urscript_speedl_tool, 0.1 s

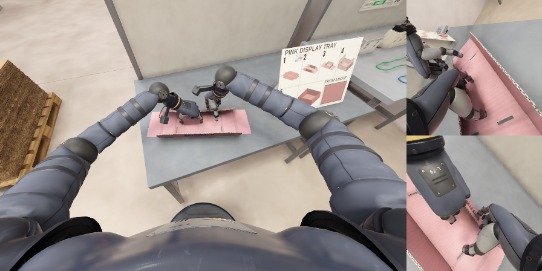R 42 499 452, 10 96 -25, -36 27 89, 53, tips 15 2 124, 14 98 124, 6 44 74, -10 40 66, -22 39 59. L -56 537 431, -1 99 16, -100 0 -4, 52, tips 16 -1 124, 15 -92 125, 6 -44 74, -10 -40 66, -21 -39 59. Base. Camera 554, 0 84 55, 100 0 0

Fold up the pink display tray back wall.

speedl(in_tool([-0.019, -0.127, -0.065, -0.54, -0.06, -0.32]), a=5) # right
rq_move(133) # right
set_thumb([0.000, 0.000, 0.000]) # right
set_index([-0.003, -0.011, 0.001]) # right
set_middle([0.000, 0.000, 0.000]) # right
set_ring([0.000, 0.000, 0.000]) # right
set_little([0.000, 0.000, 0.000]) # right
speedl(in_tool([0.000, 0.000, 0.000, 0.00, 0.00, 0.00]), a=5) # left
rq_move(157) # left
set_thumb([0.000, 0.000, 0.000]) # left
set_index([0.000, 0.000, 0.000]) # left
set_middle([0.000, 0.000, 0.000]) # left
set_ring([0.000, 0.000, 0.000]) # left
set_little([0.000, 0.000, 0.000]) # left
set_base([0.000, 0.000, 0.00])
